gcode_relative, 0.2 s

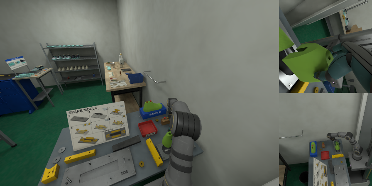R 324 -194 164, -3 38 -93, -100 -8 0, 38, tips 13 13 104, 17 64 105, 3 63 105. Base. Camera 25 129 722, 81 -27 -51, -32 -95 0

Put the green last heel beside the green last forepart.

G91 G1 X-3.4 Y-1.9 Z-15.4 A0.0 B-0.2 C-1.6 S22.8
